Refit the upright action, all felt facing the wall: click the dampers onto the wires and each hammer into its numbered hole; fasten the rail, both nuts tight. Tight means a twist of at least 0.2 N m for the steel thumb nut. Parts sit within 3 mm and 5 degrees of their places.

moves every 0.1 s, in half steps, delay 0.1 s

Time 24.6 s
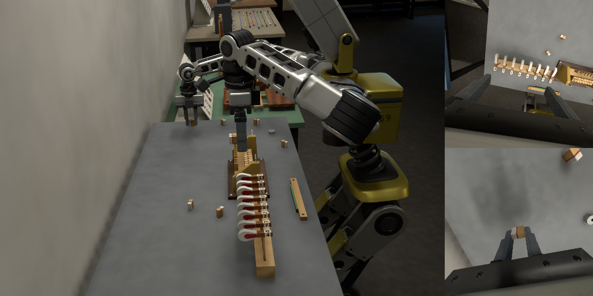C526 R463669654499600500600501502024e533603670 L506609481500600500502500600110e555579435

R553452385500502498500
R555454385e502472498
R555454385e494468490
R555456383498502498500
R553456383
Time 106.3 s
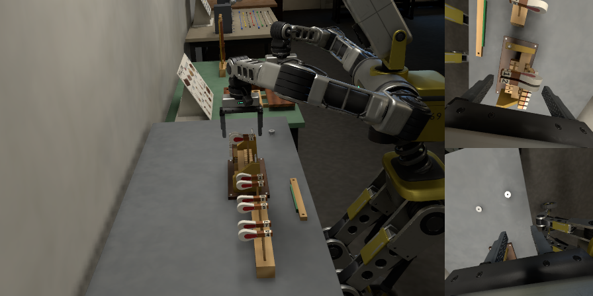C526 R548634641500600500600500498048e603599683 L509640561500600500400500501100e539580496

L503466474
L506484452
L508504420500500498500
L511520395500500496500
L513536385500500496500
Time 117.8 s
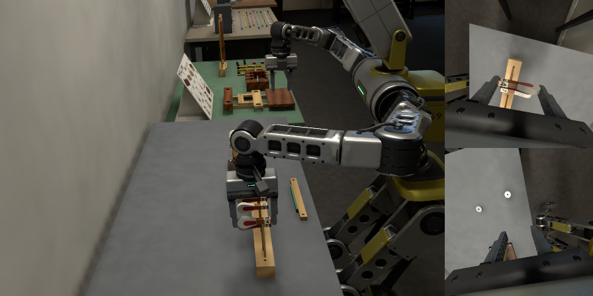C526 R548634641500600500600500498048e603599683 L511646457504600500400504501079e577595433

L500406506
L501412524e491464514
L498424546e483460521
L497438574500500500500e473462527
L497452600500500502500e464462536
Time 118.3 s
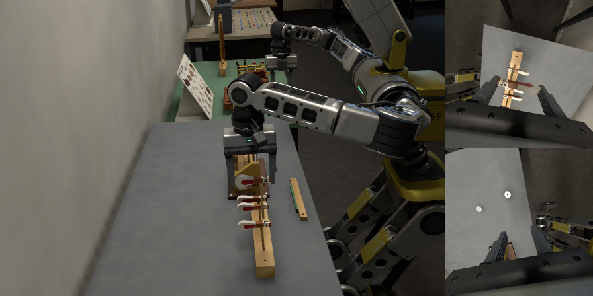C526 R548634641500600500600500498048e603599683 L511624467504600500400504502079e572586438

L497464616e460460544
L496470624e456460552
L496474626e455462558
L498476626502500502500e455464564
L498478626e455466570
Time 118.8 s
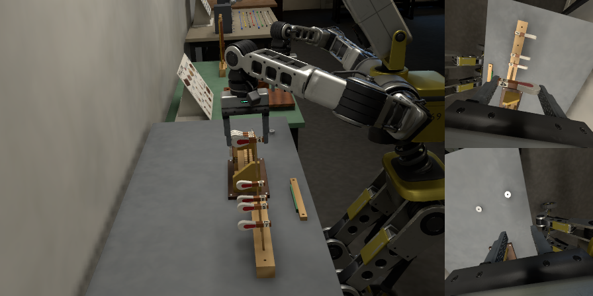C526 R548634641500600500600500498048e603599683 L510616500503600499400503501079e560575453

L496480626e458468578
L496482624500500502500e460470586
L496484624e464474592
L498484626e471478597
L496486626502500502500
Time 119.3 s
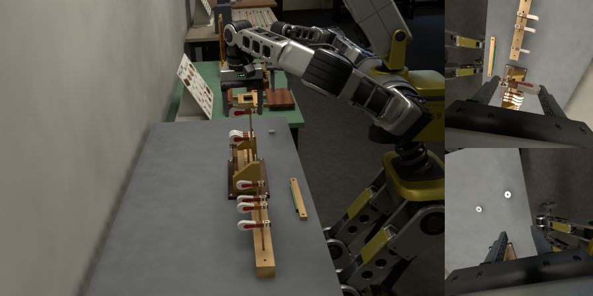C526 R548634641500600500600500498048e603599683 L509611535502600499400502501079e550567477

L496488624
L498492620
L499500606500500502500
L498508586
L497524554502500502500
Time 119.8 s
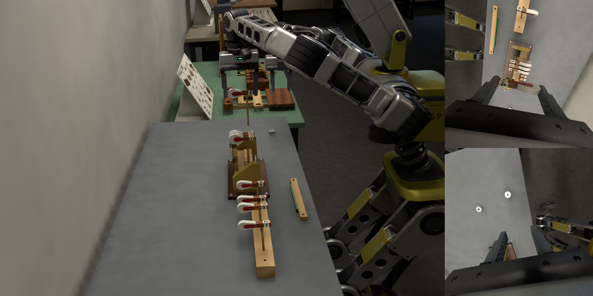C526 R548634641500600500600500498048e603599683 L509610565501600499400501501079e546568505

L497542528
L498564510
L500580502e487520487
L500588498
L500586498
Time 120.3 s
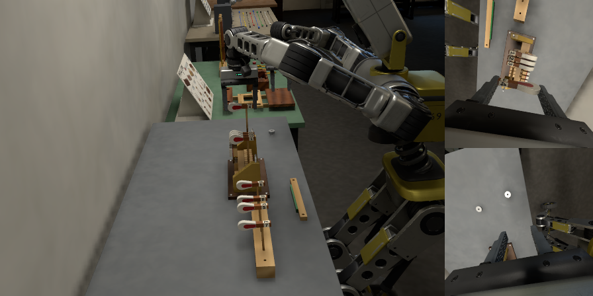C526 R548634641500600500600500498048e603599683 L508627569500600500400500501079e543573505

L500574500
L500556500
L500530500
hold
hold
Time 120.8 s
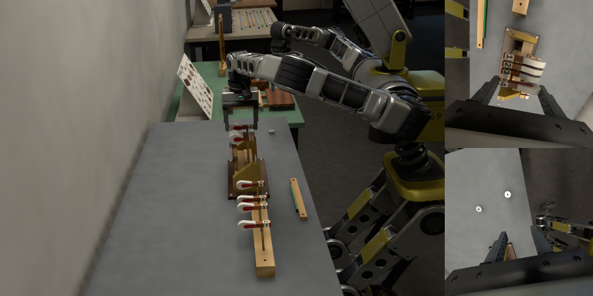C526 R548634641500600500600500498048e603599683 L508640569500600500400500501079e540579504

hold
L500502498
L500506498
L500506498
L500504500
L500508500
L500510500
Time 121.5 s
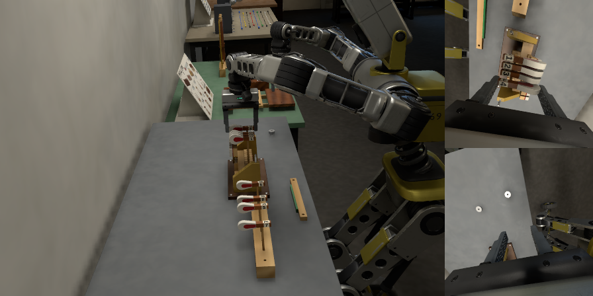C526 R548634641500600500600500498048e603599683 L508641568500600500400500501079e540579504

hold
L500502500
hold
hold
L500508500
L500518500
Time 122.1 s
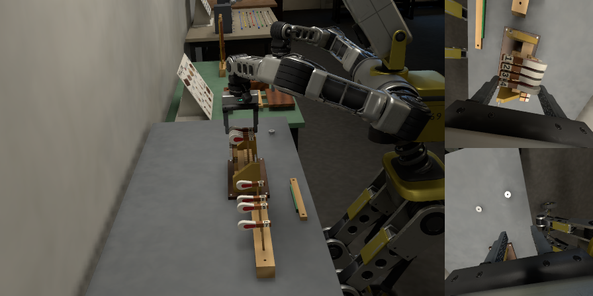C526 R548634641500600500600500498048e603599683 L508642568500600500400500501079e539580504

L500524500
L500524500
hold
hold
L500514500
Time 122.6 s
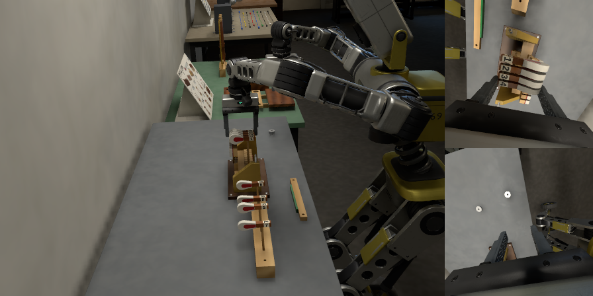C526 R549634641500600500600500498048e603599683 L508645568500600500400500501079e539581504

L500506500
hold
L500504498
hold
hold
L500500500
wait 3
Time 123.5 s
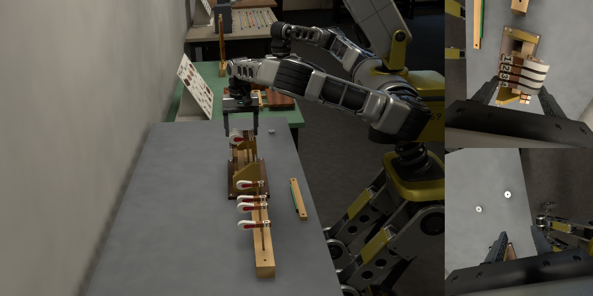C526 R548634641500600500600500498048e603599683 L508645568500600500400500501079e539581504

L500500500500500500521
hold
hold
hold
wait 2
L500482500
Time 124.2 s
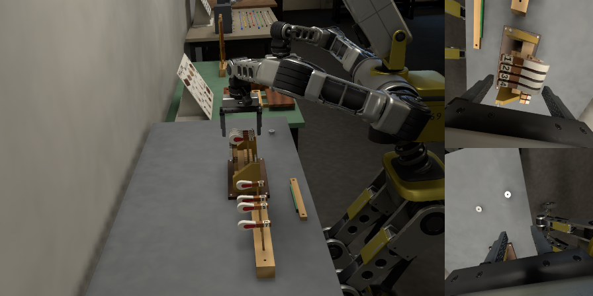C526 R548634641500600500600500498048e603599683 L508645568500600500400500501100e539581504

L500464498
L500456496
L500460490
L501474470
L503490444
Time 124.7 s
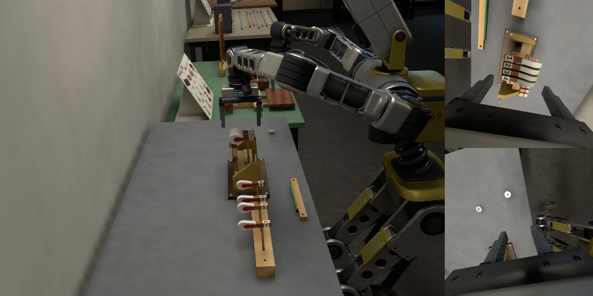C526 R548634641500600500600500498048e603599683 L508635565500600500400500502100e541577501

L504502412500498498500
L505508388
L504514374500500498500e523500391
L506516372
L506518372498500496500
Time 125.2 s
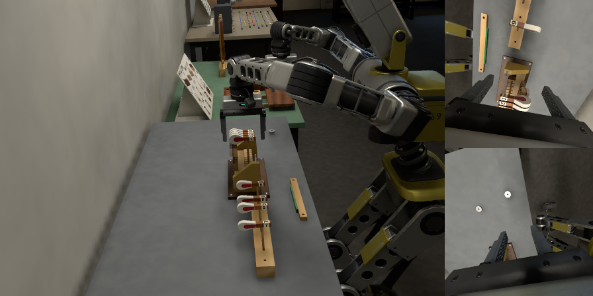C526 R548634641500600500600500498048e603599683 L510638536501600501400501501100e546576474

L506522372498500496500
L506524372
L506524372500500498500e554526413
L504524376e555526425
L505526384498500498500e551532436
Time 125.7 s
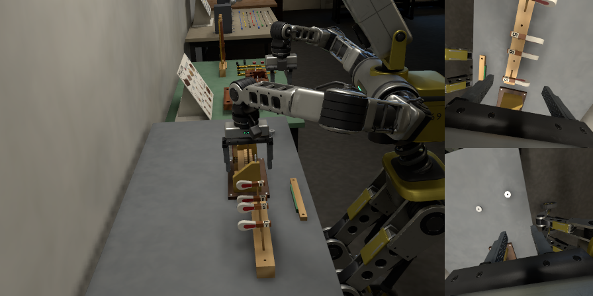C526 R548634641500600500600500498048e603599683 L511644501502600501400502501100e559584449

L504532408e540532452
L503540436e525526471
L501548468e509516488
L499552488e498516496
L500550498
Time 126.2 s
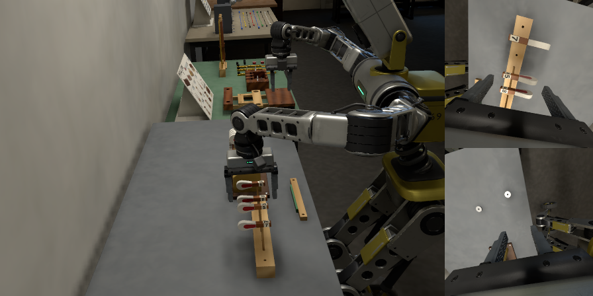C526 R548634641500600500600500498048e603599683 L512655486503600500400503501100e565591441

L500542500500500500500
L500526500
L500508500
hold
hold
hold
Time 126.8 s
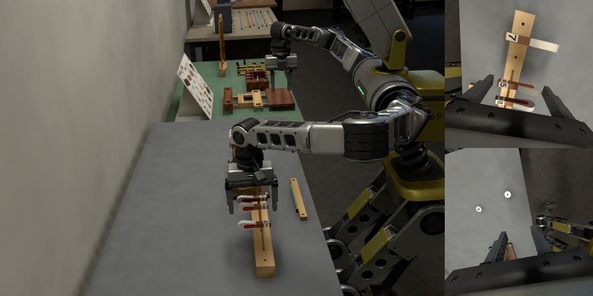C526 R548634641500600500600500498048e603599683 L512661486503600500400503501100e564593441

L500500500500500500467
hold
hold
hold
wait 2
L500478500
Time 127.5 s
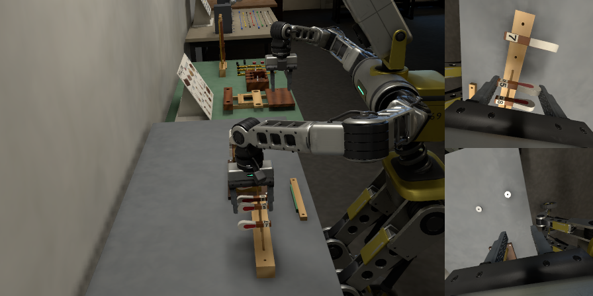C526 R548634641500600500600500498048e603599683 L512661486503600500400503501079e564593441

L500454500
L500430500
L500414502
L500406502e506466508
L500404506e503460514
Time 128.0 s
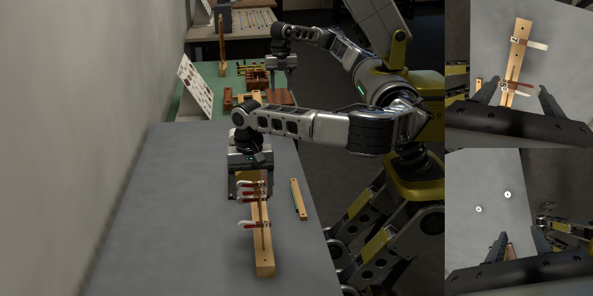C526 R548634641500600500600500498048e603599683 L512645486503600500400503501079e566587441

L499412526
L498422550
L496436582
L495448606
L496460620500500502500e458456578
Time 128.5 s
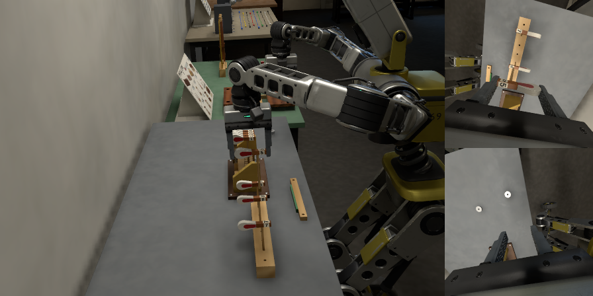C526 R548634641500600500600500498048e603599683 L511623500503600500400503501079e560576453

L496466624e460458586
L494468626e462464592
L494472626502500502500
L496476626
L496478626
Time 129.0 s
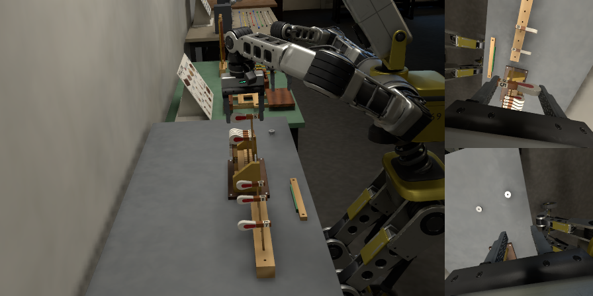C526 R548634641500600500600500498048e603599683 L510614534502600500400502501079e550567479

L494480626500500502500
L494486624500500504500
L495492610e499500606
L496502590
L497518558
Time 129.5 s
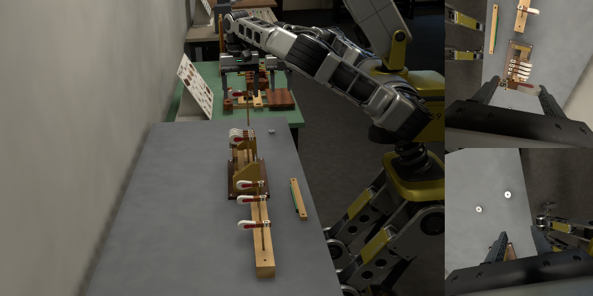C526 R548634641500600500600500498048e603599683 L509610566501600499400501501079e547567509

L497538530
L499560512
L500580504
L498590500
L500590498
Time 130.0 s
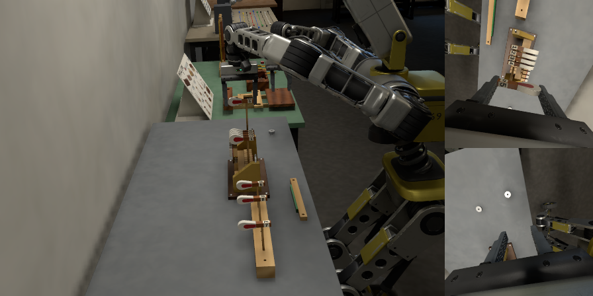C526 R548634641500600500600500498048e603599683 L509625573501600500400501501079e543574510

L500578498
L500558500
L500532500e498506498
hold
hold
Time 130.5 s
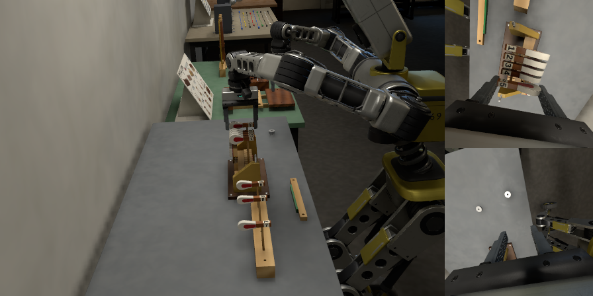C526 R548634641500600500600500498048e603599683 L508641572501600500400501501079e541578509

hold
L500500500
L500504498
L500510498
L500514500
hold
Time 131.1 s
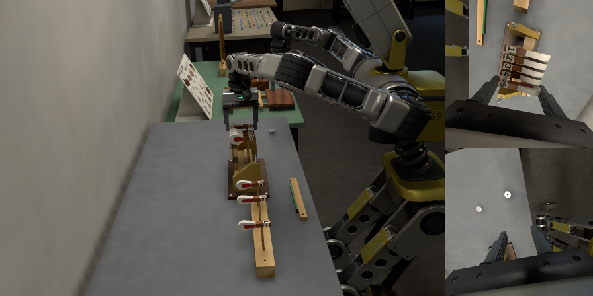C526 R548634641500600500600500498048e603599683 L508642572500600500400500501079e540579508

hold
hold
L500508500
L500516500
L500524500
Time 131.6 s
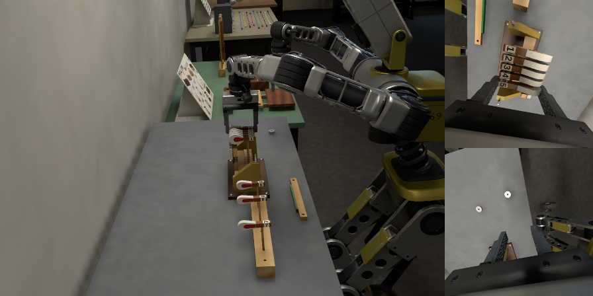C526 R548634641500600500600500498048e603599683 L508645572500600500400500501079e540580509

L502524500
L502522500
L502520500
L502512500
L502506500
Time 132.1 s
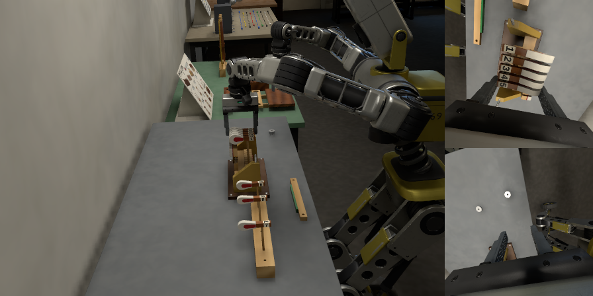C526 R549634641500600500600500498048e603599683 L508646572500600500400500501079e540580509

hold
L502504500
hold
hold
L500500500
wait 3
L500500500500500500521
hold
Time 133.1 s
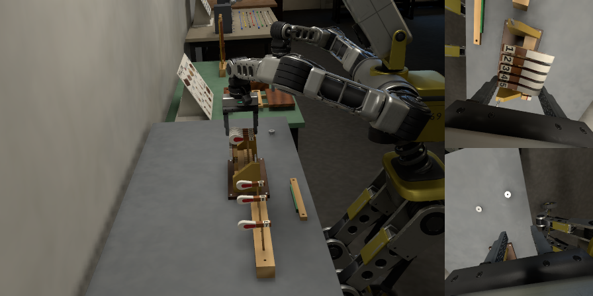C526 R548634641500600500600500498048e603599683 L508646572500600500400500501079e540580509

hold
hold
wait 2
L500486500
L502472500
L502460498
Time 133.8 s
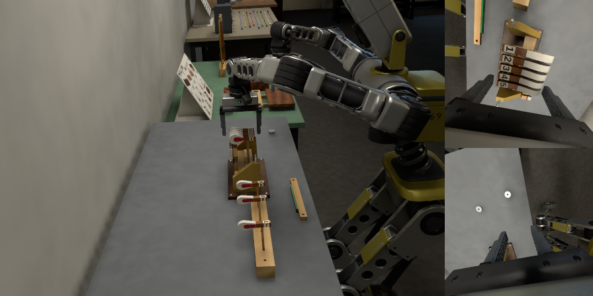C526 R548634641500600500600500498048e603599683 L508644572500600500400500501100e540579508

L500456494
L501464480
L504478460
L505490432
L506500408500500498500
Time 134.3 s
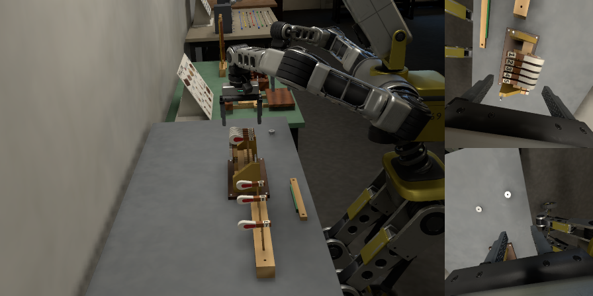C526 R548634641500600500600500498048e603599683 L509635566500600500400500501100e542575499

L505510392
L507518384500500496500e519500395
L508526379e525506397
L508532381500500496500e529516401
L507538390e530522411
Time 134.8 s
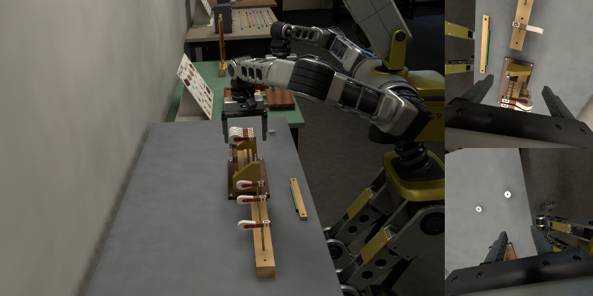C526 R548634641500600500600500498048e603600683 L511639535502600501400502501100e547576471

L507542400
L506546424498500498500
L504548450
L501552476
L500554492
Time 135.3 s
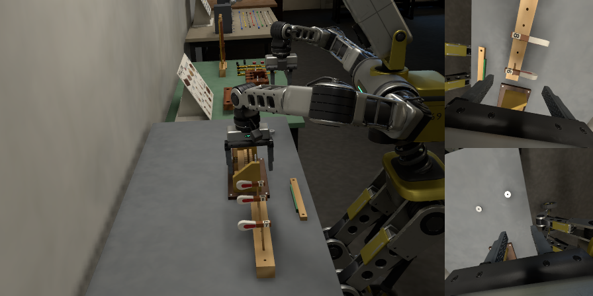C526 R548634641500600500600500498048e603599683 L513652515504600500400504501100e552583457

L500548500
L500538502
L500520500
L500506500
L500500500
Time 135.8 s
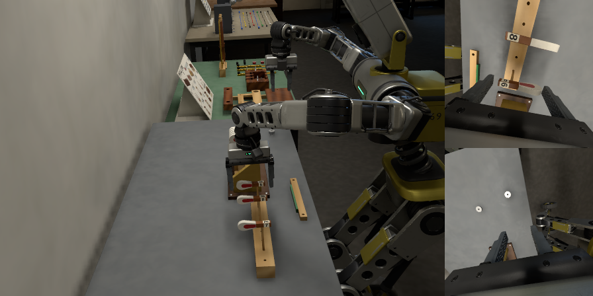C526 R548634641500600500600500498048e603599683 L513661514504600500400504501100e550586458

hold
L500500500500500500467
hold
hold
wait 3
L500482500
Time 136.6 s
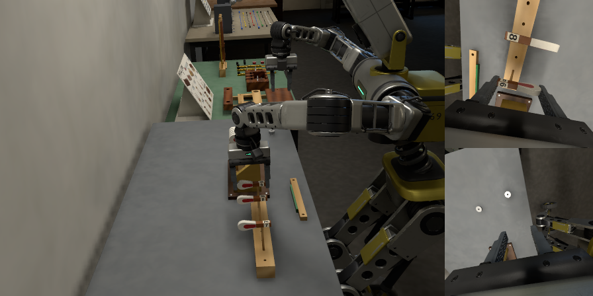C526 R548634641500600500600500498048e603599683 L512661514503600500400503501079e550586458

L500464500
L500444500e510474502
L500432502500500498500e512468503
L501420512e508466510
L497414524e503466520
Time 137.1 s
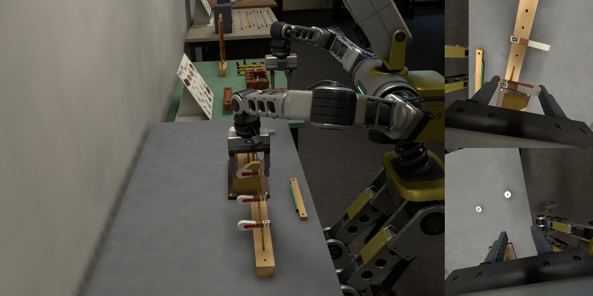C526 R548634641500600500600500498048e603599683 L513648515504600500400504501079e553580458

L496412546e496460538
L495412568
L494412590500500502500
L495416604
L493426610500500502500
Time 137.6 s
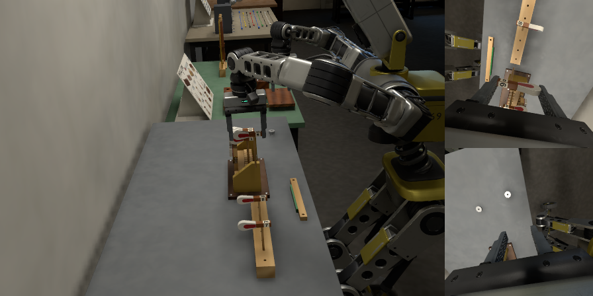C526 R548634641500600500600500498048e603599683 L511624532503600500400503501079e549569475

L493436610500500502500
L493452610500500504500e495480608
L493466608e499488610
L493480602
L494492592
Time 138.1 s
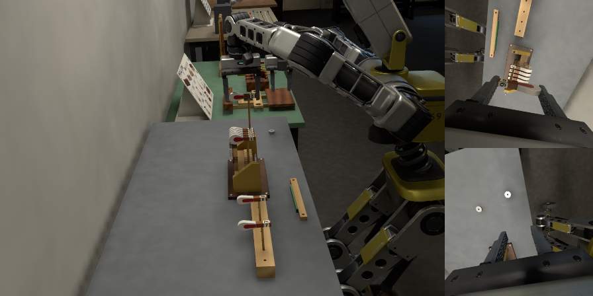C526 R548634641500600500600500498048e603599683 L510610562502600500400502501079e547565505

L495506570502500502500
L496518546
L497534524500500502500
L498552508
L500568500
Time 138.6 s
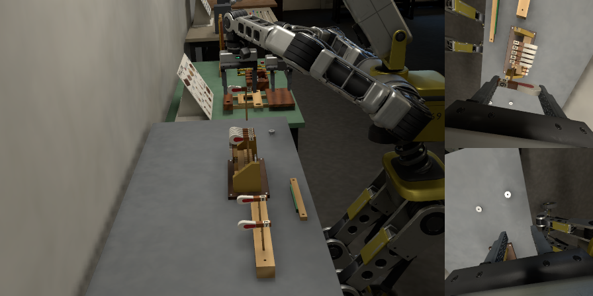C526 R548634641500600500600500499048e603599683 L509615576501600500400501501079e546570516

L500578498
L500584500
L500580500e488522491
L500568500
L500550500
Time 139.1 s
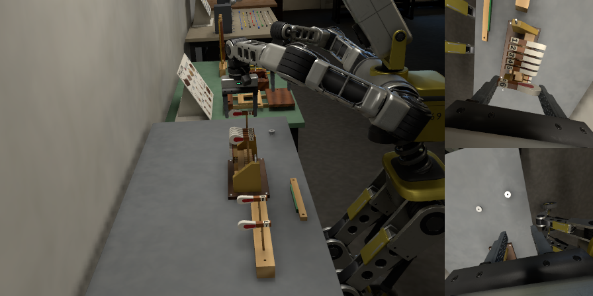C526 R548634641500600500600500498048e603599683 L509636576501600500400501501079e542577513

L500528500
hold
hold
hold
L500500500
L500504500
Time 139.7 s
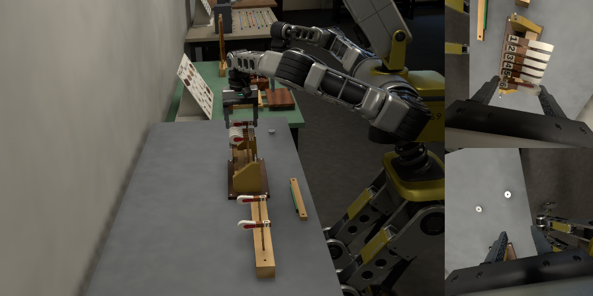C526 R548634641500600500600500498048e603599683 L509641576501600500400501501079e541578513

L500510500
L500514500
hold
hold
L500500500
